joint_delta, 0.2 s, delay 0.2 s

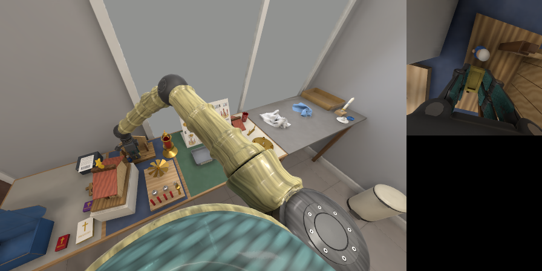R joints 99 -2 37 67 -53 -49 -34, 851 83 45, 0 0 -100, 99 -11 0, 27. Torso joints 793. Base. Camera 120 -41 825, 60 -35 -72, -50 -86 0

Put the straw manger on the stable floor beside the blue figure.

R487502507494485499505490 T501 B500500500
